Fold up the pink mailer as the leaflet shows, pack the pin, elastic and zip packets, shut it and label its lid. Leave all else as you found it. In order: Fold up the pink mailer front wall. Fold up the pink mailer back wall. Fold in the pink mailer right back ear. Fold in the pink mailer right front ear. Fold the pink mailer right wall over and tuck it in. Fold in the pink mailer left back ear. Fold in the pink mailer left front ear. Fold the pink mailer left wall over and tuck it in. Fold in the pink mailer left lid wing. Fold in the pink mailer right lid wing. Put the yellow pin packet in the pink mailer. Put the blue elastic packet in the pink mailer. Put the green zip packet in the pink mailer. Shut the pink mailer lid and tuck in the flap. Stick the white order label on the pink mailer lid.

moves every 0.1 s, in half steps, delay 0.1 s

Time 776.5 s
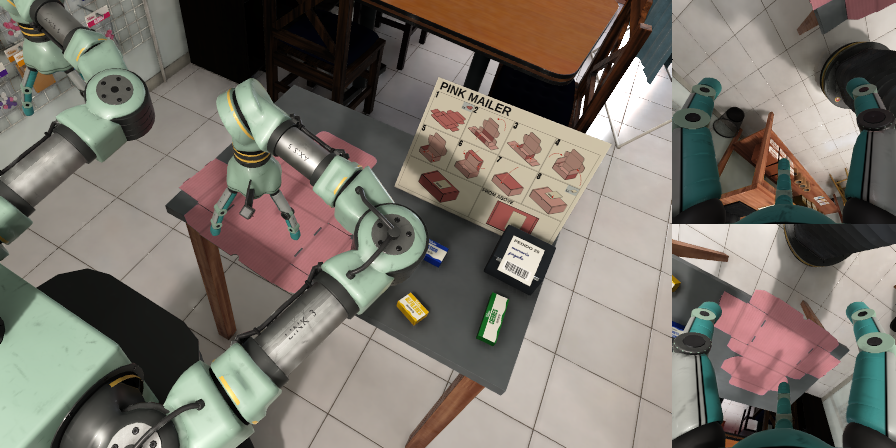C552 R477672387500600500414500551142t500418647i571541647m429541647e526625338 L374666453498600501586502449142t500582647i571459647m429459647e422628405

L483490513511502507500e495524508
L481488516513502509500e493526511
L479486518513504511500e495528508
L480482520515504513500e495530508
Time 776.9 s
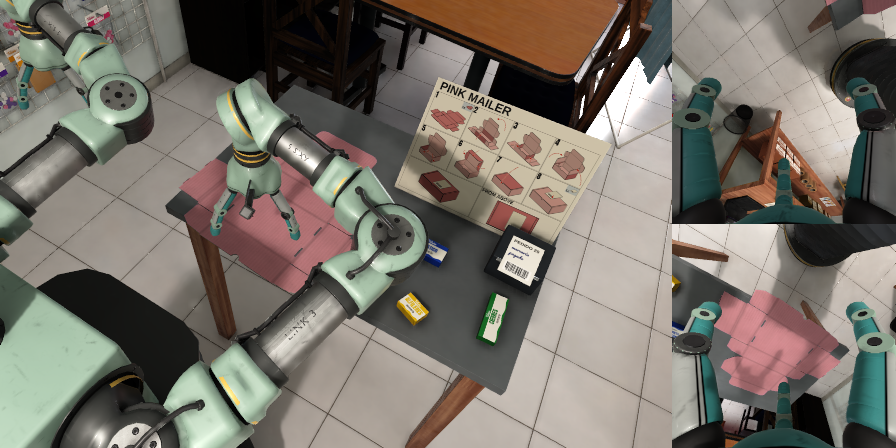C552 R477672387500600500414500551142t500418647i571541647m429541647e526625338 L371665456494600508585509448142t500582647i571459647m429459647e421632406

L478480522515506515500e491530511
L478478522517508517500e489536513
L478474524518510519500e491538511
L480472528520510520500e493544509
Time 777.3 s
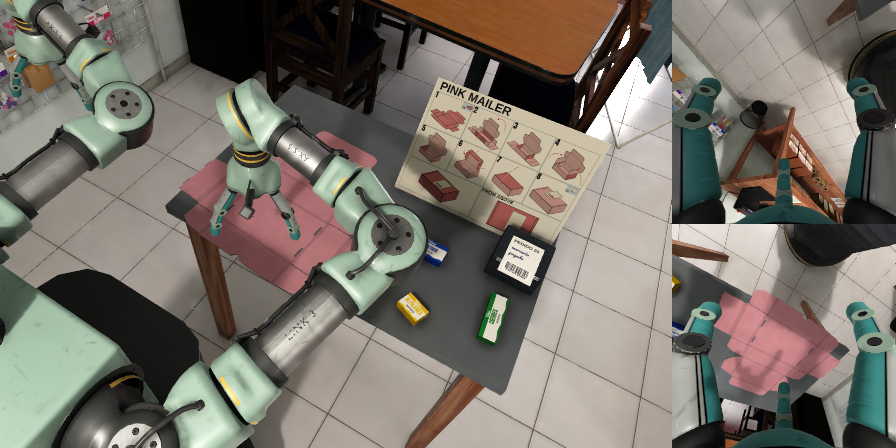C552 R477672387500600500414500551142t500418647i571541647m429541647e526625338 L367661461485597518581523446142t500582647i571459647m429459647e420638408

L482470530520512522500e491544509
Re498502502 L487468531520516526500e489550509
L493466531520518528500e487552509
L499462532521520530500e487558507
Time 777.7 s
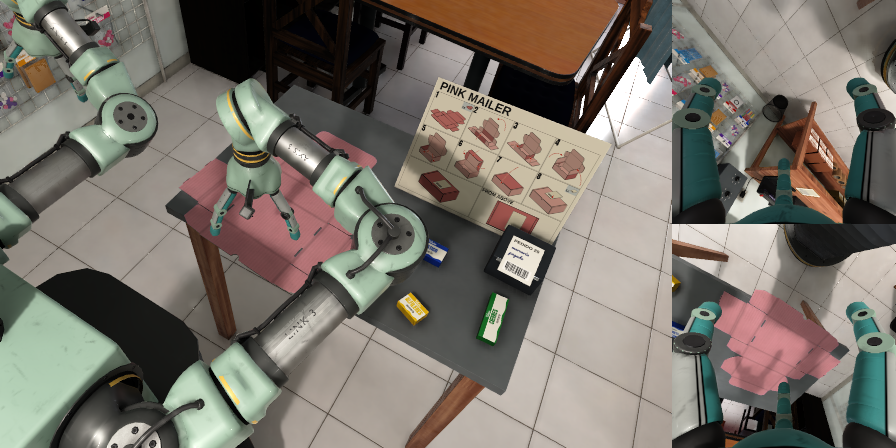C552 R477672387500600500414500551142t500418647i571541647m429541647e526625338 L364657466475592529573538444142t500582647i571459647m429459647e419643409

L505460534521522532500e486558505
L513460533519526537500e482562506
L521460534519528538500e482562504
L531462531520530540500e478566504
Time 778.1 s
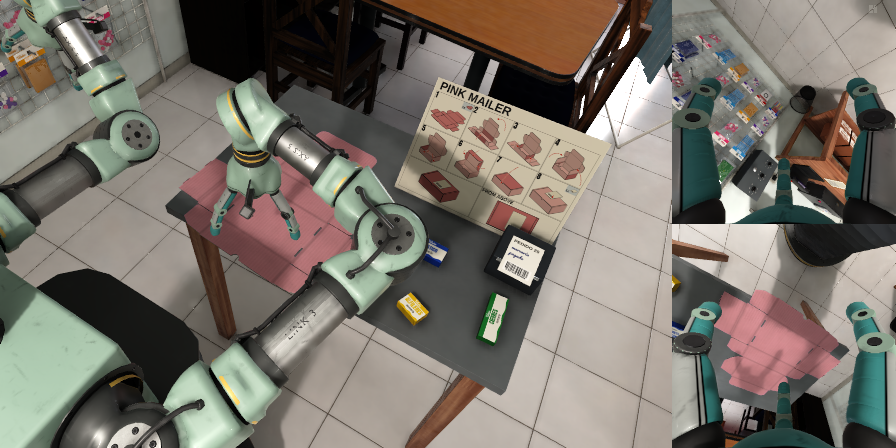C552 R477672387500600500414500551142t500418647i571541647m429541647e526625338 L365650472462582544556558441142t500582647i571459647m429459647e416653410

L541462531518530543500e478564502
L546462526518528545500e476566500
L554462523520526546500e476564498
L560464519522524548500e472568496
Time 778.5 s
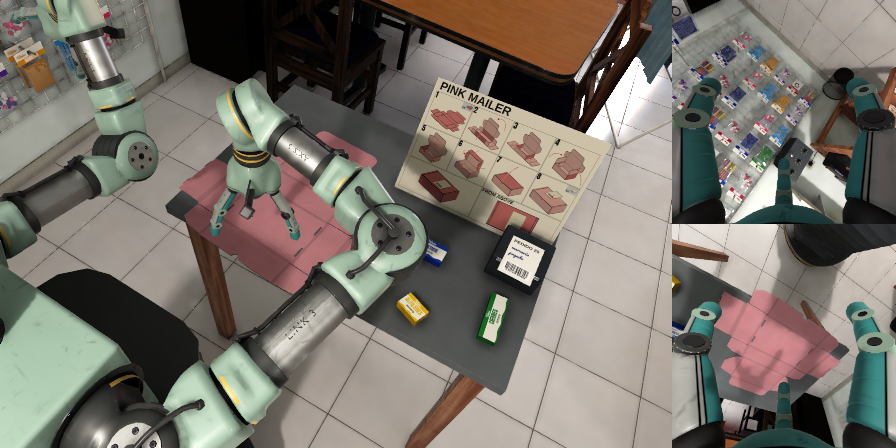C552 R477672387500600500414500551142t500418647i571541647m429541647e526625338 L373643479451563561526577441142t500582647i571459647m429459647e412666410

L565464514524522548500e471566494
L571464508526520550500e465564495
L577464503530518550500e463562495
L586468497532518549500e459562493
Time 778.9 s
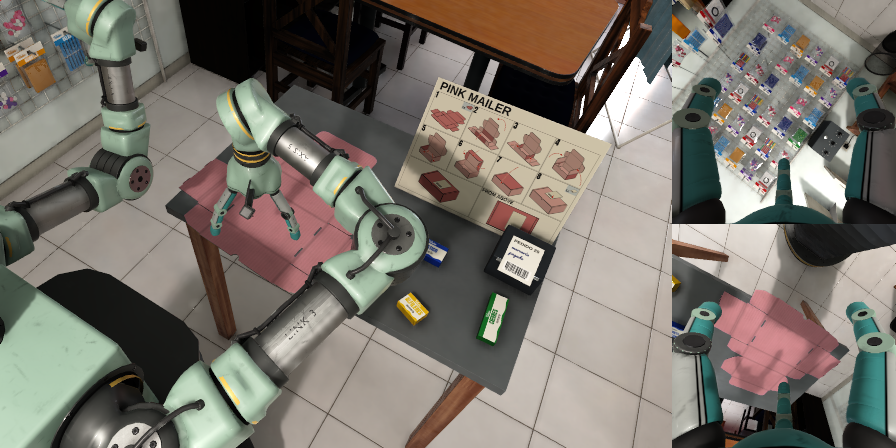C552 R477672387500600500414500551142t500418647i571541647m429541647e526625338 L383637481445541573499587450142t500582647i571459647m429459647e408674410

L597476490534518549500e457562492
L609486483536522551500
L621500478536526551500
L626512471536530551500
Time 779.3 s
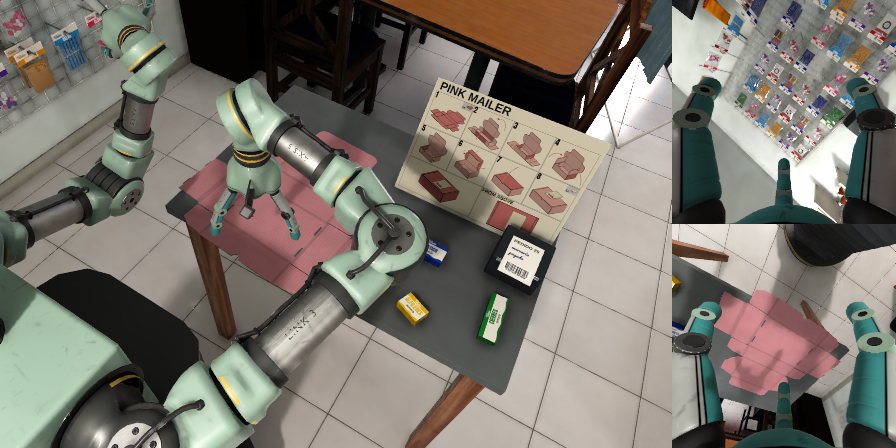C552 R477672387500600500414500551142t500418647i571541647m429541647e526625338 L399633480447509584468590470142t500582647i571459647m429459647e402685408

L627522465536532551500e441552491
L621526462540532551500e430542498
L607526463544532548500e416526509
L585518467552530550500e401508520
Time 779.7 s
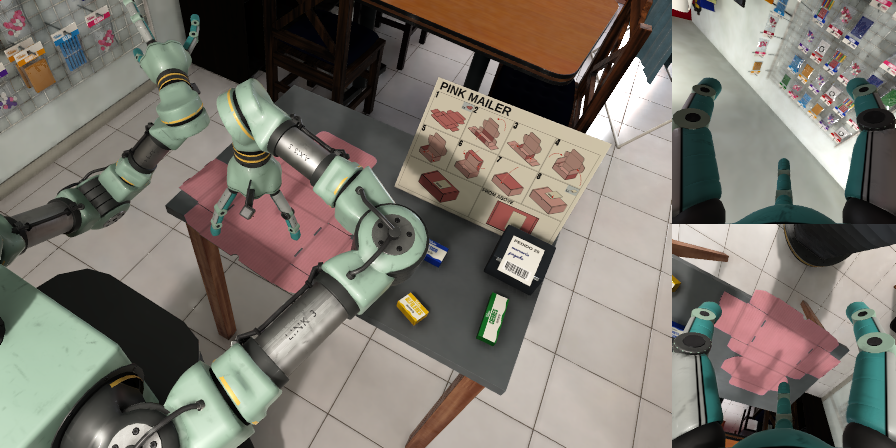C552 R477672387500600500414500551142t500418647i571541647m429541647e526625338 L421635475464476590440580498142t500582647i571459647m429459647e392694406

L562508475561530551500e384488530
L535500485567530553500e369466537
L514500495565530555500e361448540
L494506504559530557500e356434534
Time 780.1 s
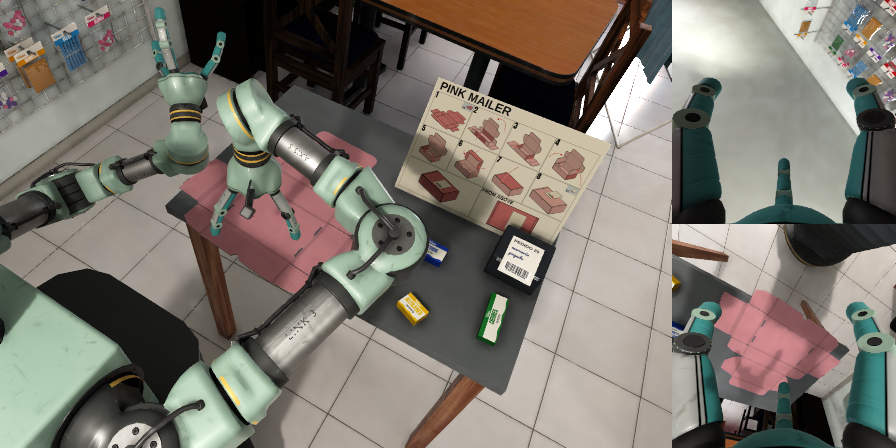C552 R477672387500600500414500551142t500418647i571541647m429541647e526625338 L433636471492439579423554533142t500582647i571459647m429459647e374694410

L483522513552532564500
L476544522540534573500
L479570532525534582500
L489582537511530585500
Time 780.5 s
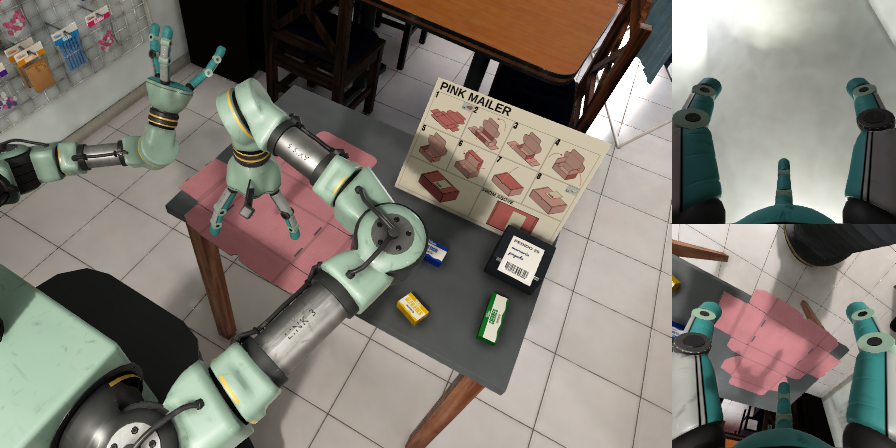C552 R477672387500600500414500551142t500418647i571541647m429541647e526625338 L432641473531424556419510558142t500582647i571459647m429459647e350683415

L507584538499522582500e426434500
L525578534492516575500e458452502
L542568526488512567500e484466505
L554560519487510561500e503472510
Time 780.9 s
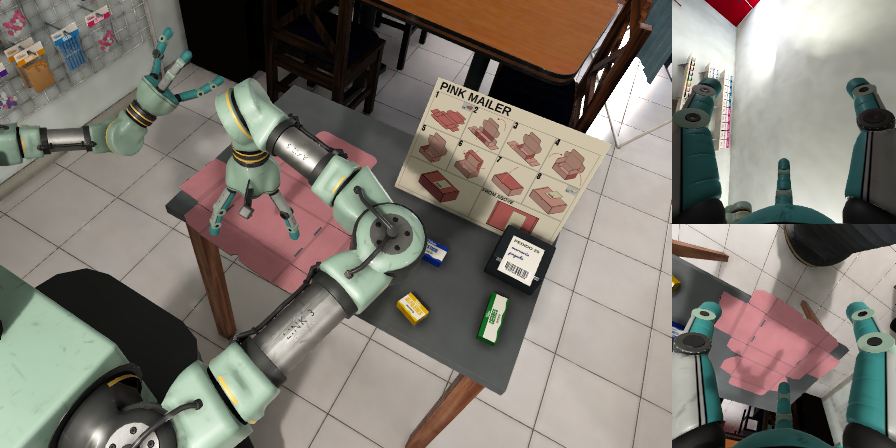C552 R477672387500600500414500551142t500418647i571541647m429541647e526625338 L435657480572451549433472569142t500582647i571459647m429459647e334670415

L561554511489510559500e515476513
L563548505491510557500e521480514
L560546499493510555500e525482514
L554544497495508555500e529482516
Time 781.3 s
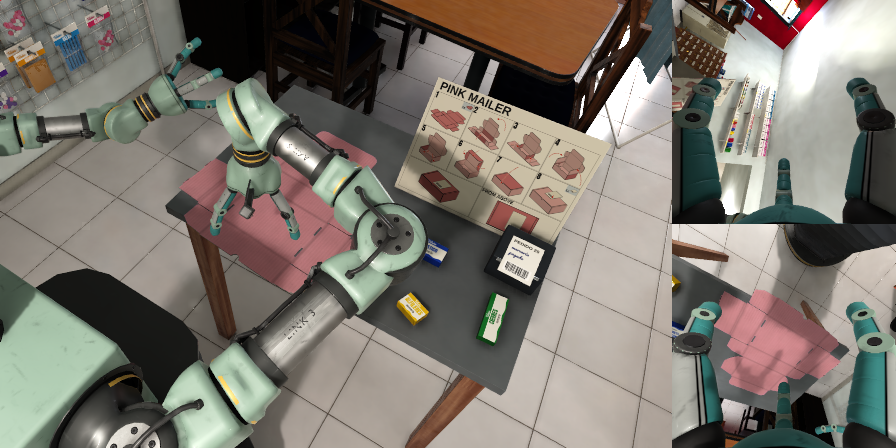C552 R477672387500600500414500551142t500418647i571541647m429541647e526625338 L445666481585476547447458574142t500582647i571459647m429459647e335667417

L548544494494508553500e531482515
L539542491494508553500e527480516
L533540489494510551500e529478514
L525538488496508550500e529478514
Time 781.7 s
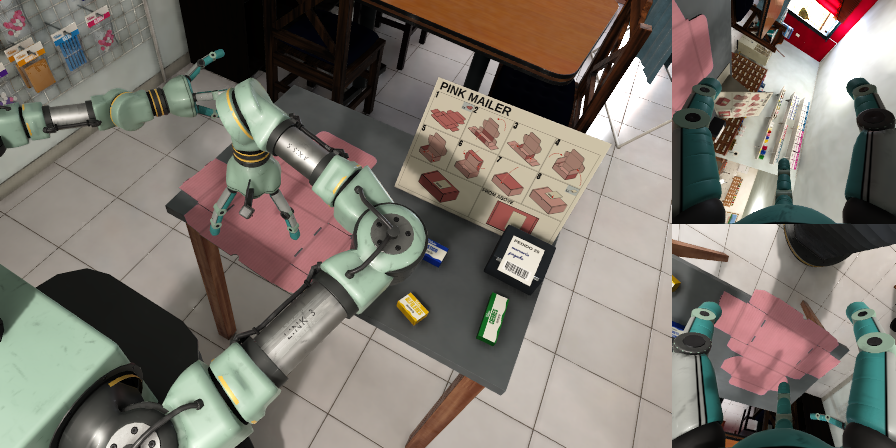C552 R477672387500600500414500551142t500418647i571541647m429541647e526625338 L453675481590504543466447577142t500582647i571459647m429459647e339664419

L517538487496508549500e527480512
L511536487496506549500e529484512
L503530486496506547500e525482510
L499528486498506544500e527484510
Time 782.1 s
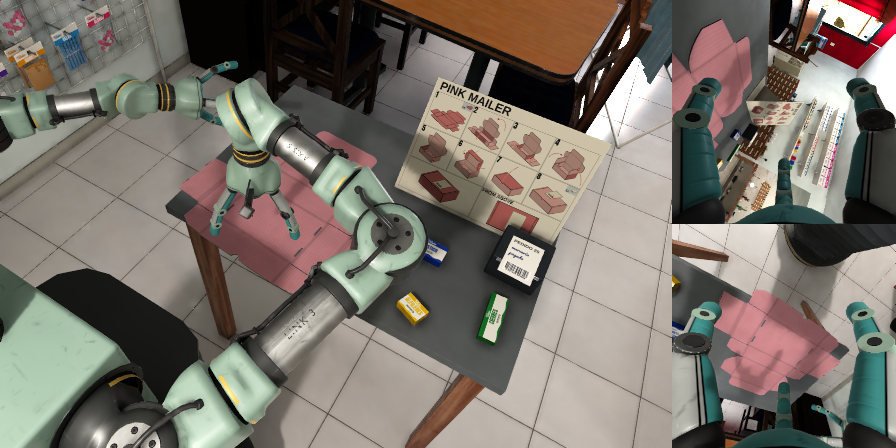C552 R477672387500600500414500551142t500418647i571541647m429541647e526625338 L455683480587531539485442580142t500582647i571459647m429459647e343661421

L493524487498506542500e523480508
L491522487495506541500e525480508
L487520487495506539500e525482508
L483516487495504537500e525484508
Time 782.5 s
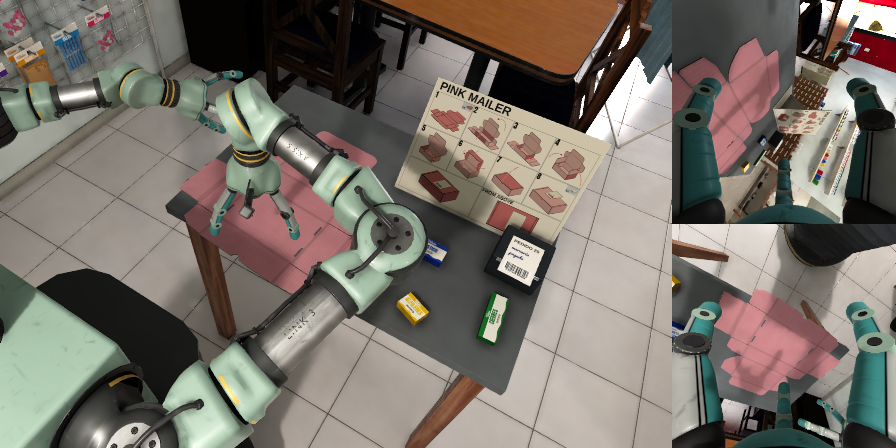C552 R477672387500600500414500551142t500418647i571541647m429541647e526625338 L454688478578551535502441581142t500582647i571459647m429459647e346657422

L481512488495504535500e523486506
L481508486495502533500e523484506
L479506486495502533500e520484504
L479504486497502530500e523482506
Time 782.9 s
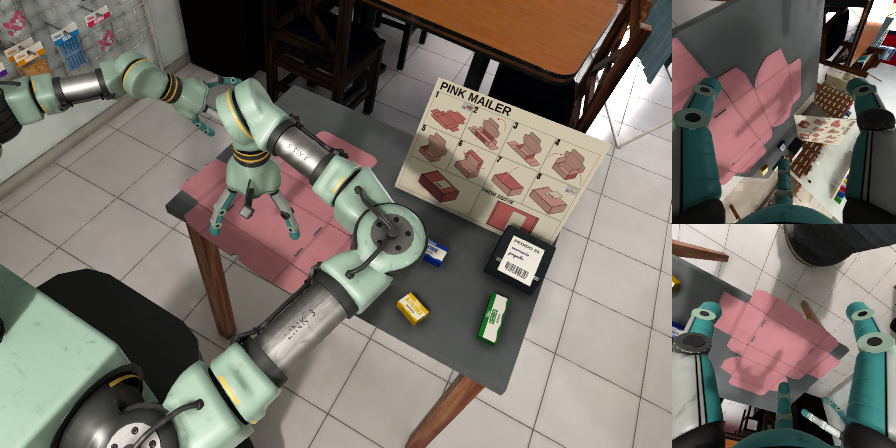C552 R477672387500600500414500551142t500418647i571541647m429541647e526625338 L450692477567567532515446582142t500582647i571459647m429459647e349655423

L479502486494502527500e520490504
L481500486494502525500e520488504
L481496488496502522500e520490504
L481496488496502520500e518486504
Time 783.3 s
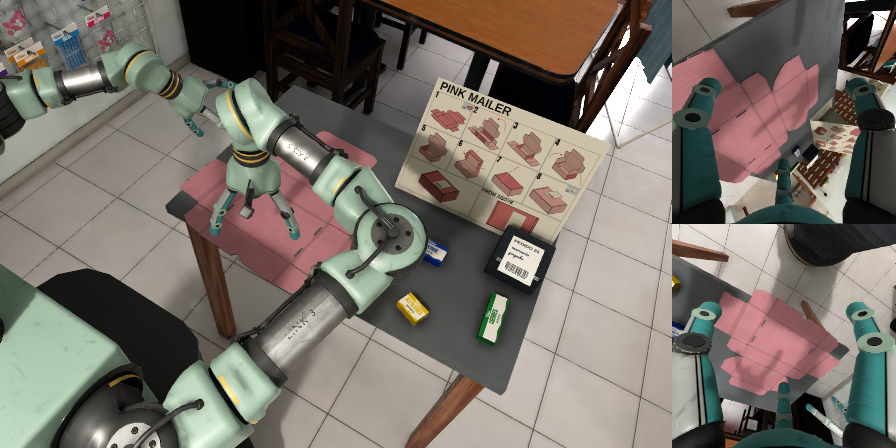C552 R477672387500600500414500551142t500418647i571541647m429541647e526625338 L446693475556577529524451584142t500582647i571459647m429459647e351652424

L481496488496502518500e518490504
L483496489495500516500e516494503
L485494489495500514500
L487494489497500512500
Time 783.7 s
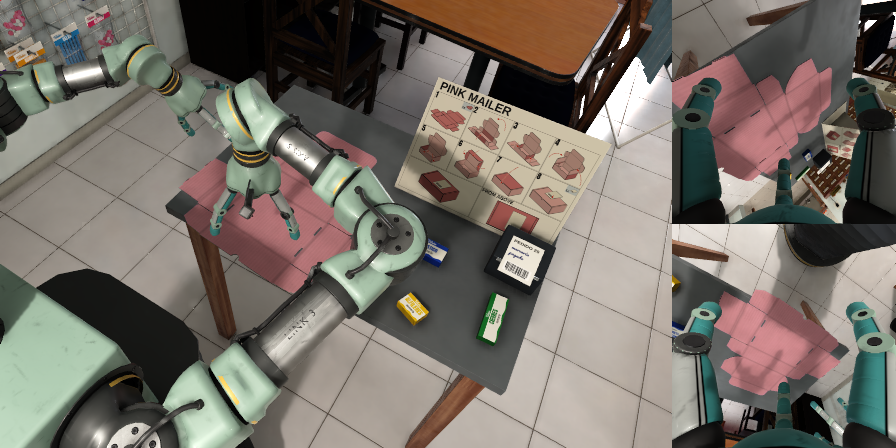C552 R477672387500600500414500551142t500418647i571541647m429541647e526625338 L443693473548584526530456585142t500582647i571459647m429459647e352650424

L489496489497500510500
L491496491497500508500
L493494493499500506500e514502503
L496494494498500504500
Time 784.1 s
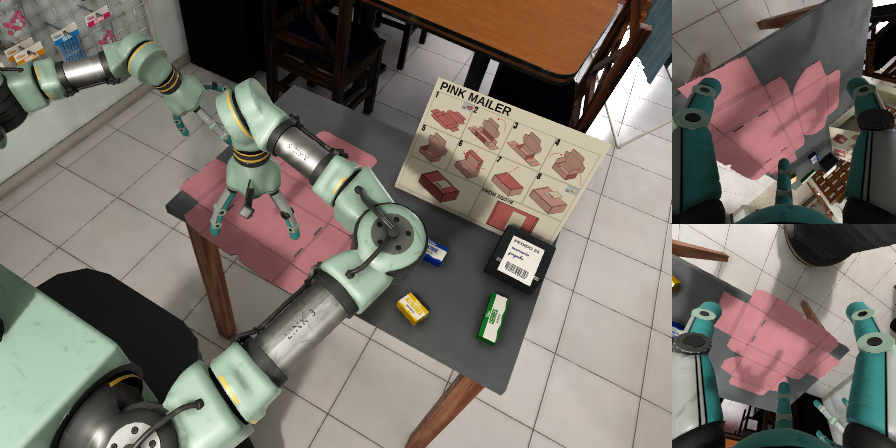C552 R477672387500600500414500551142t500418647i571541647m429541647e526625338 L441693472543587525533460586142t500582647i571459647m429459647e353648424

hold
L500496496500500502500
hold
hold
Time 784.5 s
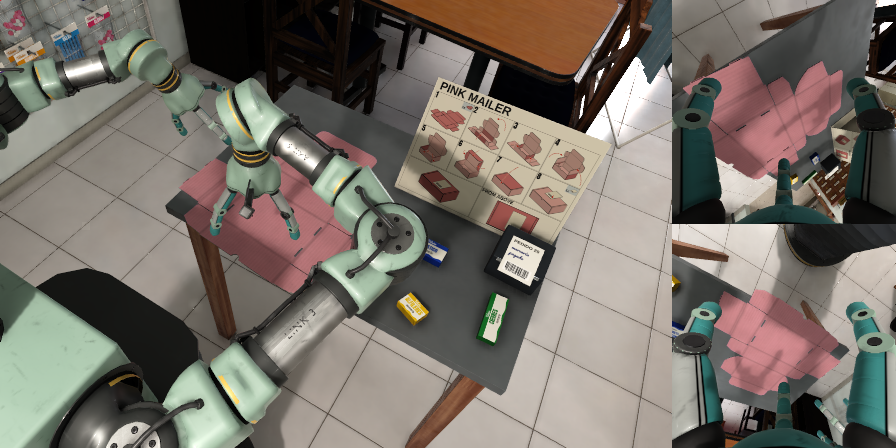C552 R477672387500600500414500551142t500418647i571541647m429541647e526625338 L440692472542588524533461586142t500582647i571459647m429459647e354649424

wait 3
L500496496
L501494494
hold
hold
L500496496
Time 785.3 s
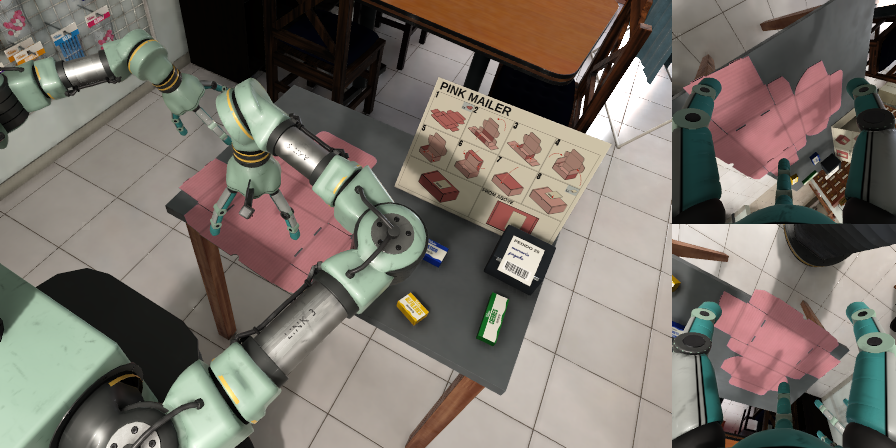C552 R477672387500600500414500551142t500418647i571541647m429541647e526625338 L440692472541588524533461586142t500582647i571459647m429459647e354648424

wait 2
R515500507504490500500t500507500i494497500m506497500 L513484493502500498500t500493500i494503500m506503500
R527504516510478497500t500512500i490494500m510494500 L529476489506500497500t500488500i489506500m511506500
R544508526514468495500t500511500i490494500m510494500 L553478489508500495500t500489500i490506500m510506500
R553512532518460494500t500509499i491495499m509495499 L566498496508500495500t500491500i491506500m509506500
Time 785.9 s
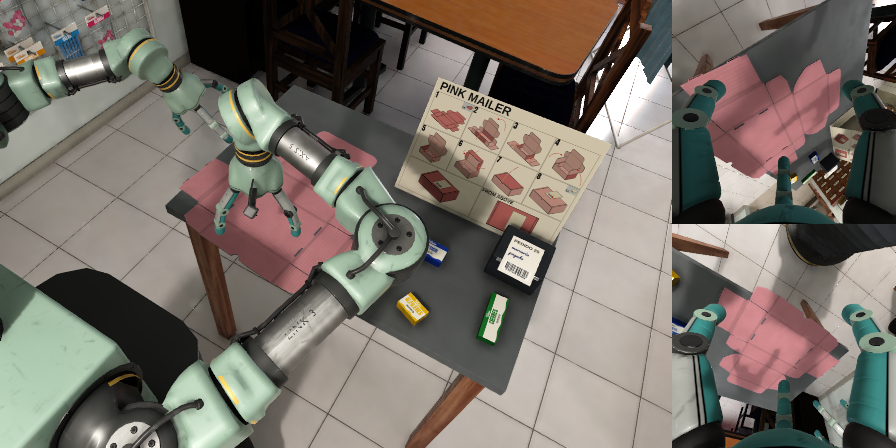C552 R480672389501600503411499545129t500428647i563536647m437536647e528625337 L443690471542587526533459585129t500573647i563464647m437464647e356647424

R557512535517458492500t500506500i491495500m509495500 L563536509t500494500i491506500m509506500
R557512537517456490500t500505500i490494500m510494500 L548574520500500500500t500495500i490505500m510505500
R555510537517456490500t500505500i490494500m510494500 L534596527498500502500t500495500i490505500m510505500
R553510536517456489500t500507500i490494500m510494500 L529602530496500502500t500493500i490505500m510505500
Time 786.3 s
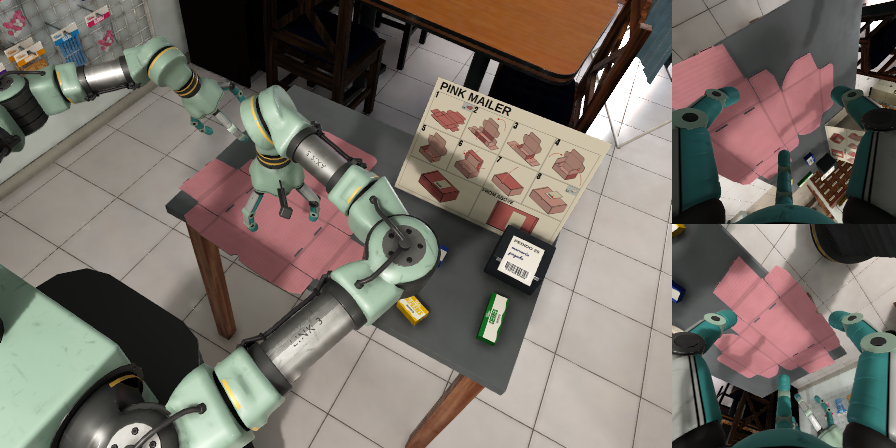C552 R488675395503599512403500525109t500435647i553531647m447531647e530625334 L452695472544586527532457584109t500565647i553470647m447470647e363651425

R553510534517456487500t500508500i490494500m510494500 L522588524t500492500i490506500m510506500
R553512532519456486500t500508500i490494500m510494500 L518568519498500502500t500492500i490506500m510506500
R553510532517456485500t500508500i490494500m510494500 L511540509t500492500i490506500m510506500
R553510532517458485500t500509500i490494500m510494500 Lt500492500i490506500m510506500
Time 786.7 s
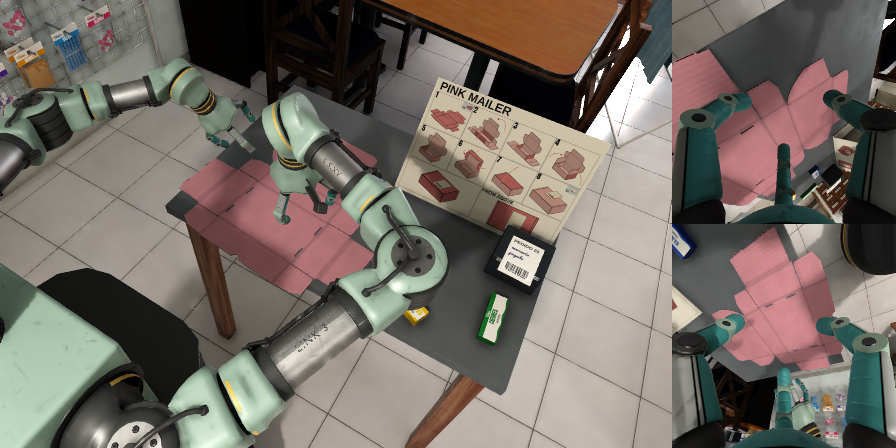C552 R497677402505597522400505499084t500444647i541523647m459523647e533627330 L456711477542587525533459585084t500556647i541476647m459476647e371659424

R553510530517458483500t500509500i495497500m505497500 Lt500492500i495503500m505503500
R551512530517458483500t500511500i496498500m504498500 Lt500489500i496503500m504503500
R551512528516458481500t500512500 Lt500488500
R551514528516460479500t500506499i489494497m511494497 Lt500497499i494504498m506504498
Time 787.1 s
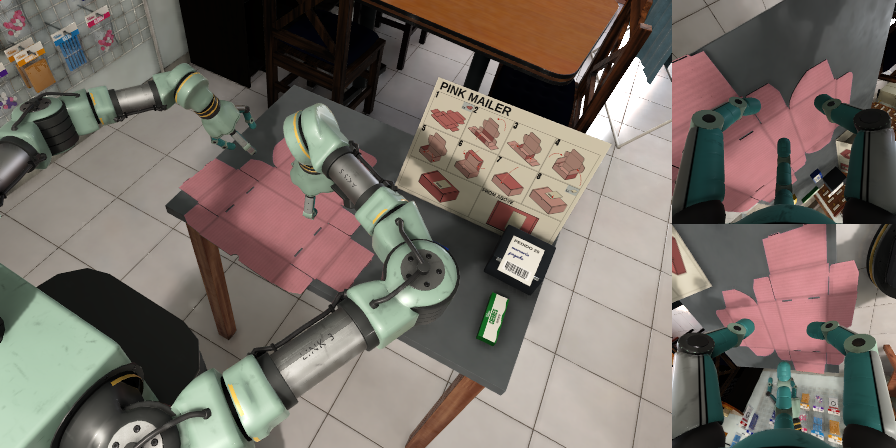C552 R506679407507594533404516475063t500456647i533519647m467519647e536629327 L457713478542587525533459585065t500545647i533481647m467481647e373660424

R551516528516460477500t500503500i499499500m501499500 Lt500489497i484509495m516509495
R553520528514460477500t500502500 Lt500496499i496502499m504502499
R555534531512460477500 Lt500490498i493504498m507504498
R555550537510462479500 Lt500502501i509495502m491495502
